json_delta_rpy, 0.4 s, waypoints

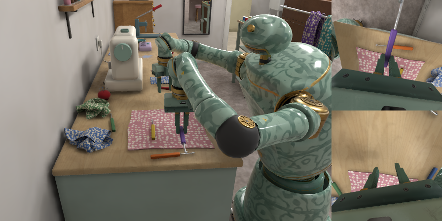R 546 -245 208, 0 0 -100, -94 -35 0, 45. L 519 149 229, -1 1 -100, 100 -3 -1, 13. Base. Camera 622 902 686, -6 -89 -46, -100 7 0

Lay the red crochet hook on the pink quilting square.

{"right": {"position": {"x": -3.9, "y": -92.2, "z": -7.4}, "rotation": {"roll": -0.1, "pitch": 0.2, "yaw": 25.5}}, "left": {"position": {"x": 42.8, "y": -131.6, "z": -4.4}, "rotation": {"roll": -0.6, "pitch": -0.4, "yaw": 0.0}, "grip": 0.08}}
